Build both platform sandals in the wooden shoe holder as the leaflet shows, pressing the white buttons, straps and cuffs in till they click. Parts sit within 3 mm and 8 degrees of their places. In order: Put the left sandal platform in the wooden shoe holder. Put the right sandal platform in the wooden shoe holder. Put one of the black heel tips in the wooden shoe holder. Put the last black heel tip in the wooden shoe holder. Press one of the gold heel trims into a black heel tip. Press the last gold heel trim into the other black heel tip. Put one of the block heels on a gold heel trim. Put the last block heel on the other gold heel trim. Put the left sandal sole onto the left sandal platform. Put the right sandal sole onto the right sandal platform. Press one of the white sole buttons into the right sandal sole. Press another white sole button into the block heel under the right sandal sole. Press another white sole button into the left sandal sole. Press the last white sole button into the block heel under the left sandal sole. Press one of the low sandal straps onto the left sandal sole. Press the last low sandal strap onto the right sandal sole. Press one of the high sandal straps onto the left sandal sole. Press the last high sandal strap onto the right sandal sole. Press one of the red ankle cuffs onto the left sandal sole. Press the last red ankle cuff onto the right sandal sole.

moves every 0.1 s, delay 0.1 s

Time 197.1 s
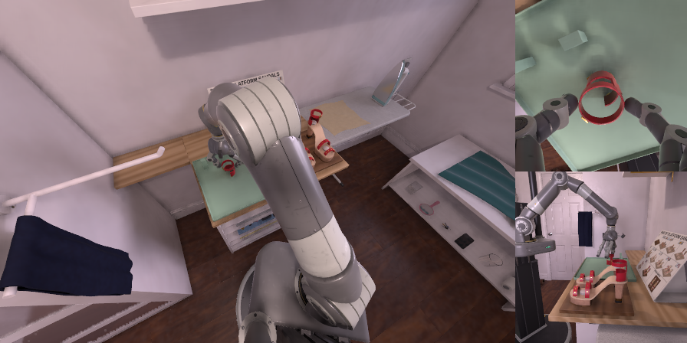C555 R468668378503600500600497502058t500458676i530625657m500540678r470625657e503545304

Rt500505500m500494500
Rt500504499m500493498r500499501
Rt500510497i500496503m500483495r500494505
R500498500t500517495i500492507m500474492r500493506
R500495500t500518495i500492506m500473492r500492506
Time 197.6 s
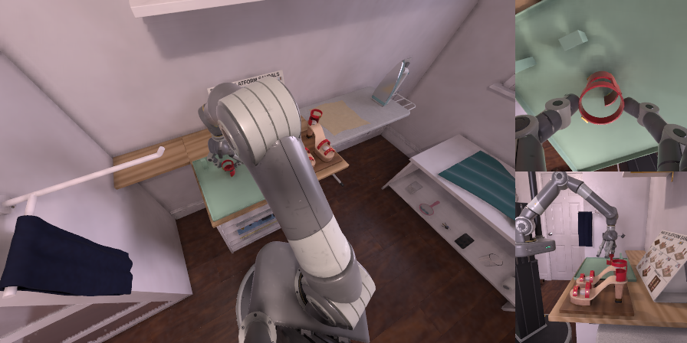C555 R468668378503600500600497501053t500461676i530624658m500537678r470623658e503545304

R501490500500499500500t500519495i500492506m500473492r500492506
R501487500i500492506r500492506
R500487500i500492505r500492505
R500490500i500492505r500492505
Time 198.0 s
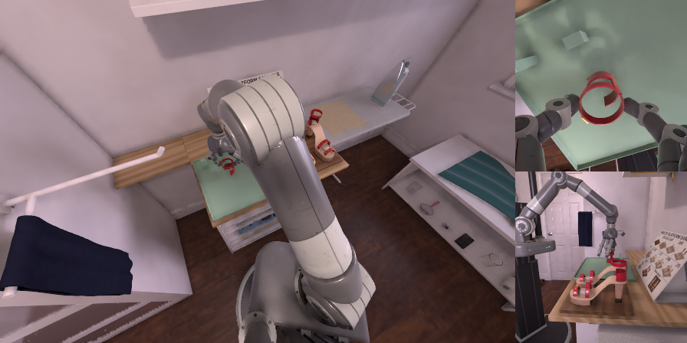C555 R468664378503600500600497502052t500462675i530614666m500537678r470613666e505543303

R500494500i500492505r500492505
Ri500492505r500492505
Ri500492505r500492505
Ri500495503r500493504
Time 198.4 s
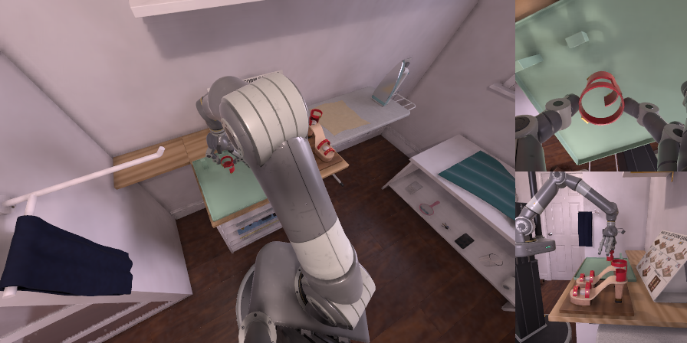C555 R468661378503600500600497502052t500462675i530604672m500537678r470604672e505542302

R501499500
R506494503500498500500
R514489508500494500500
R526484515500489501500
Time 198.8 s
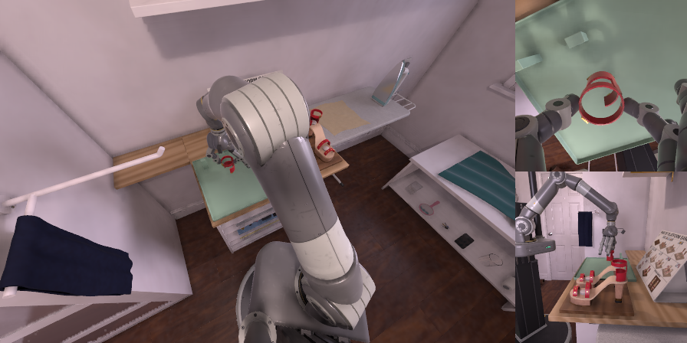C555 R469660379503600500600497504052t500462675i530599675m500537678r470597676e506542302

R537480522500484501500
R548477528500480500500
R553476531500477500500
R556475532500476501500
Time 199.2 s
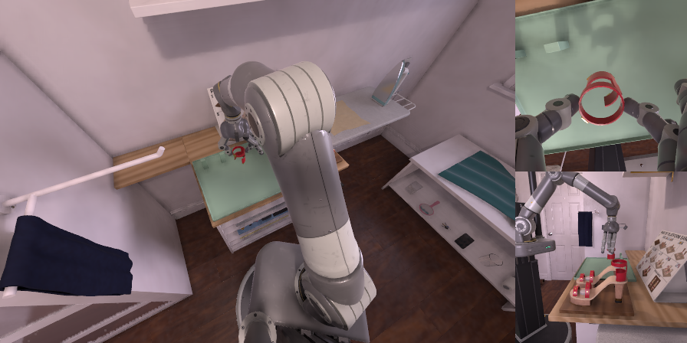C555 R484652388502600501596498527052t500462675i530599675m500537678r470597676e515539305

R557475533500476500500
R556477533500475500500
R556480533500475500500
R556483533500476500500
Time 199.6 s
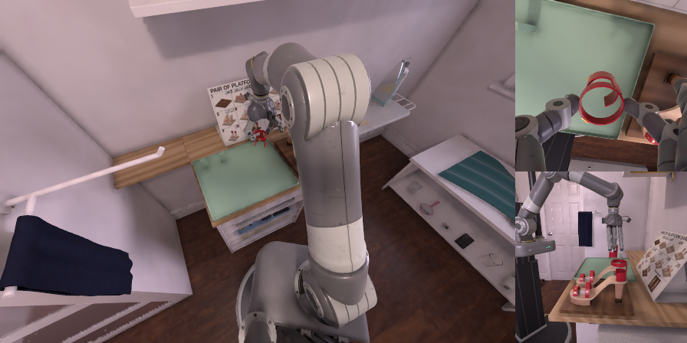C555 R509641403501600502579498561052t500462675i530599675m500537678r470597676e527539310

R556486532500476500500
R553492531501477500500
R549497529501478500500
R539504523501483500500
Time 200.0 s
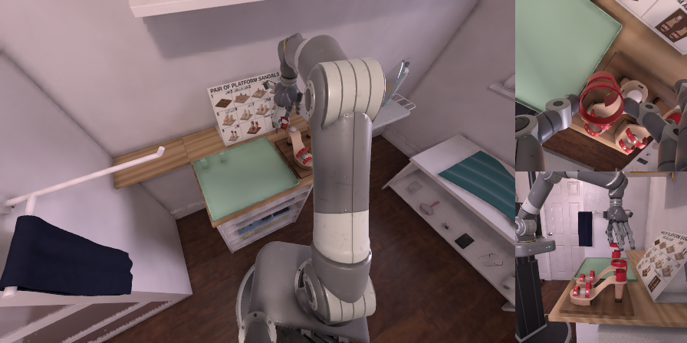C555 R533635417500600502552499586052t500462675i530599675m500537678r470597676e538544320

R528509517501488499500
R515511509501493499500
R505511503
R501506500
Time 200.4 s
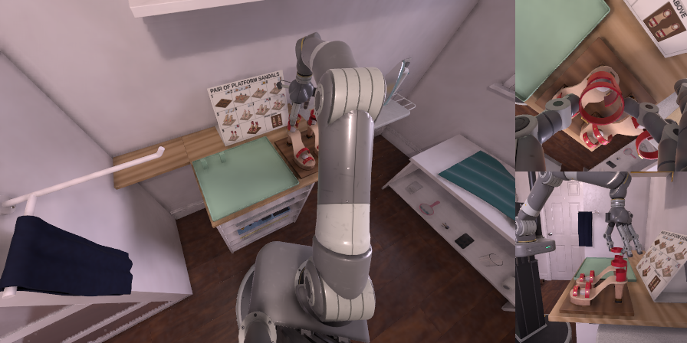C555 R546638425500600502533498594052t500462675i530599675m500537678r470597676e544550326

hold
hold
hold
R500501500500499500500
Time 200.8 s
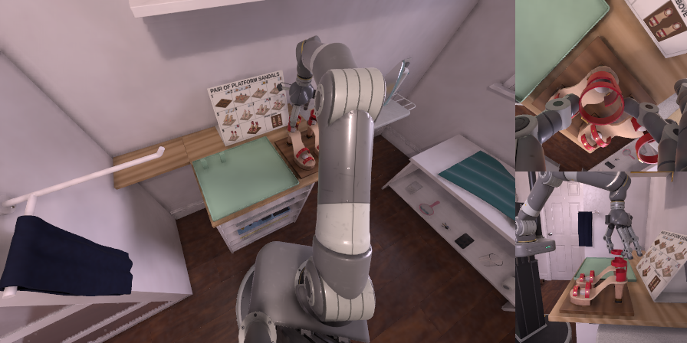C555 R547639425500600503533497594052t500462675i530599675m500537678r470597676e544550327

R500502500
R501504500
R500505500
R500505500
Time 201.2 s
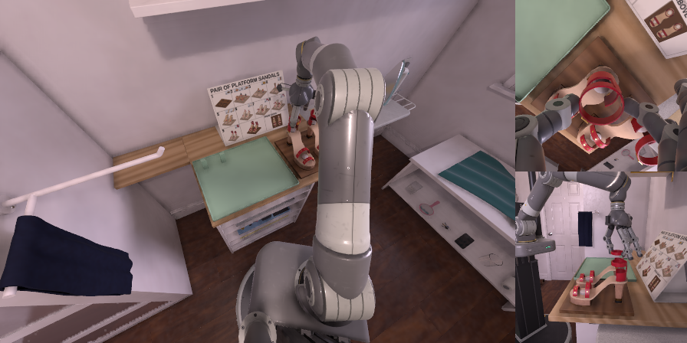C555 R547640425500600503532498595052t500462675i530599675m500537678r470597676e544551327

R500504500
hold
hold
R500502500t500522494i500500499m500467489r500500499
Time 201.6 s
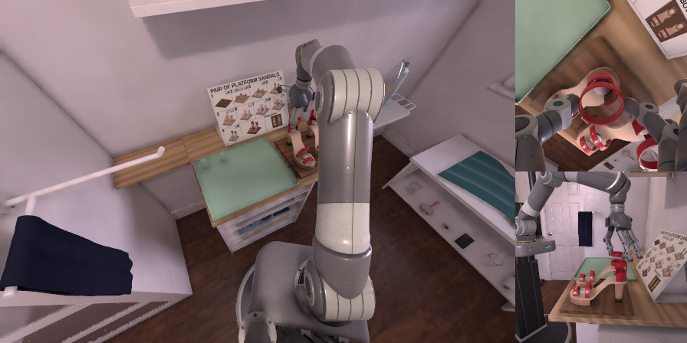C555 R547642426500600503532497595051t500462675i530599675m500537678r470596676e544551327

R500503500t500531490i500501499m500454481
R500505500t500532489i500499500m500452480r500499500
R500508500t500533489i500496501
R500510500m500451479r500498501
R500512500
R500514500
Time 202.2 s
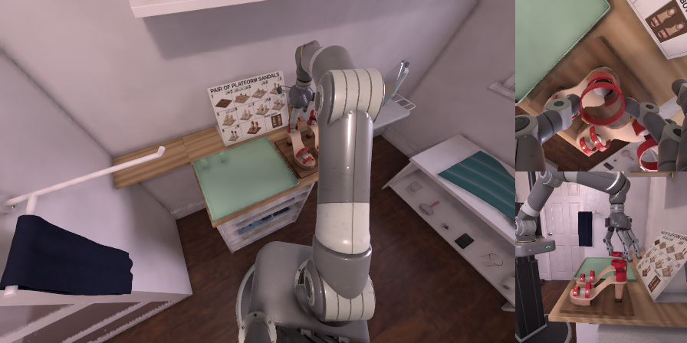C555 R547643426500600503532497595051t500463675i530595676m500537677r470596676e544551328

R500515500
hold
R500513500
R500508500
R500502500
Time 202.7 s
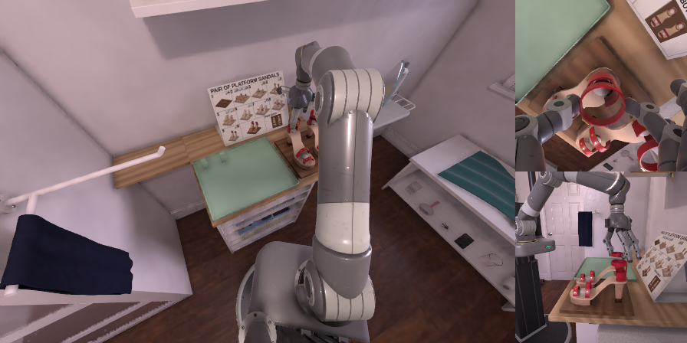C555 R547643426500600504532497595050t500463675i530595676m500537677r470595676e544551328

R500501500
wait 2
R500501500t500517496m500474493
R500500500t500501500m500499500
Rt500499500m500501500
Rt500497500m500502500
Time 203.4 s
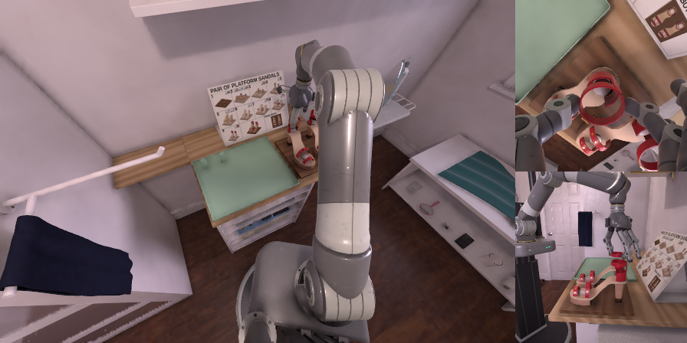C555 R547642426500600503532497595053t500462675i530595676m500538678r470595676e544551327

Rt500497500m500502500
Rt500492500i500509496m500506500r500509496
Rt500492500i500516492m500507500r500517491
Ri500521488m500505500r500517490
Ri500519488m500502500r500516489
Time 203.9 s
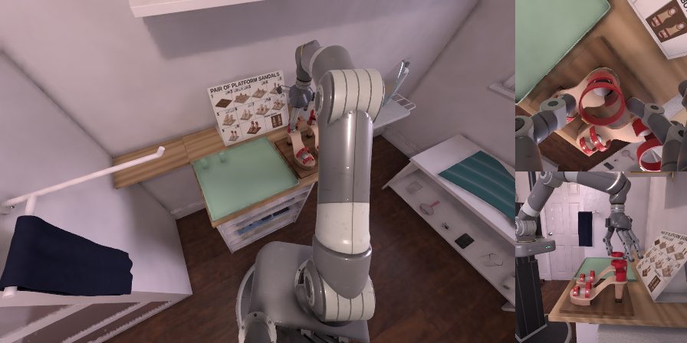C555 R547643426500600503532498595068t500454675i530606671m500545678r470606671e544551327

Ri500514490r500514489
Ri500508493r500511491
R500498499i500504496
R502487496i500503497r500504497
